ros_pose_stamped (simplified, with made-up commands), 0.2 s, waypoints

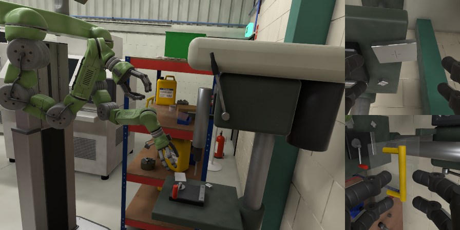R 483 -37 428, 78 14 -61, 60 11 80, 24, tips 18 -20 147, 18 20 147, -18 20 146, -18 -20 146. L 571 129 82, 51 14 -85, -25 97 2, 92, tips 18 54 147, 18 -54 146, -18 -54 146, -18 54 146. Camera 880 -780 560, -33 91 -25, 93 36 8
right_pose: {position: {x: 0.4827, y: -0.0366, z: 0.4276}, orientation: {x: 0.575, y: 0.687, z: 0.340, w: 0.286}}
right_gripper: {position: 0.0240}
right_thumb: {thumb_x: 0.0184, thumb_y: -0.0200, thumb_z: 0.1465}
right_index: {index_x: 0.0184, index_y: 0.0199, index_z: 0.1467}
right_middle: {middle_x: -0.0184, middle_y: 0.0201, middle_z: 0.1463}
right_ring: {ring_x: -0.0184, ring_y: -0.0198, ring_z: 0.1465}
left_pose: {position: {x: 0.5714, y: 0.1286, z: 0.0824}, orientation: {x: -0.118, y: 0.954, z: 0.042, w: 0.272}}
left_gripper: {position: 0.0922}
left_thumb: {thumb_x: 0.0184, thumb_y: 0.0540, thumb_z: 0.1468}
left_index: {index_x: 0.0184, index_y: -0.0542, index_z: 0.1464}
left_middle: {middle_x: -0.0184, middle_y: -0.0542, middle_z: 0.1464}
left_ring: {ring_x: -0.0184, ring_y: 0.0542, ring_z: 0.1464}

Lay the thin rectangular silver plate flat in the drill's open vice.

right_pose: {position: {x: 0.4778, y: -0.0598, z: 0.4283}, orientation: {x: 0.570, y: 0.679, z: 0.355, w: 0.296}}
right_gripper: {position: 0.0243}
right_thumb: {thumb_x: 0.0184, thumb_y: -0.0202, thumb_z: 0.1464}
right_index: {index_x: 0.0184, index_y: 0.0192, index_z: 0.1468}
right_middle: {middle_x: -0.0184, middle_y: 0.0197, middle_z: 0.1464}
right_ring: {ring_x: -0.0184, ring_y: -0.0194, ring_z: 0.1466}
left_pose: {position: {x: 0.5812, y: 0.1202, z: 0.0764}, orientation: {x: -0.170, y: 0.942, z: 0.053, w: 0.284}}
left_gripper: {position: 0.0921}
left_thumb: {thumb_x: 0.0184, thumb_y: 0.0539, thumb_z: 0.1469}
left_index: {index_x: 0.0184, index_y: -0.0539, index_z: 0.1464}
left_middle: {middle_x: -0.0184, middle_y: -0.0539, middle_z: 0.1464}
left_ring: {ring_x: -0.0184, ring_y: 0.0539, ring_z: 0.1464}
